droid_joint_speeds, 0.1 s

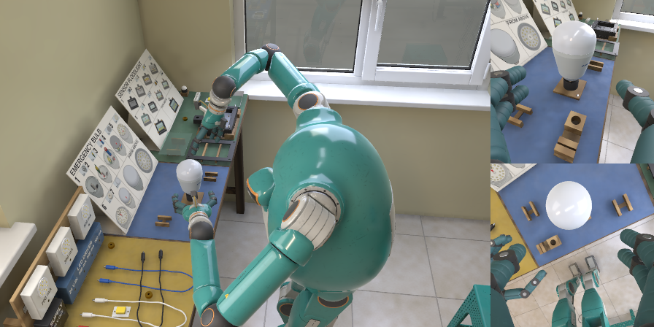R joints 77 82 -50 136 -94 88 8, 380 -235 262, 33 1 -95, -40 -91 -14, 102, tips 0 -60 146, 12 59 147, -12 59 147. L joints 43 40 -59 116 -142 19 -78, 397 -92 147, 33 -91 -24, -94 -34 0, 97, tips 0 58 146, 12 -57 146, -12 -57 146. Torso joints 484. Base. Camera 25 1084 1244, 13 -77 -62, -99 -15 -2

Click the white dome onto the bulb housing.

done
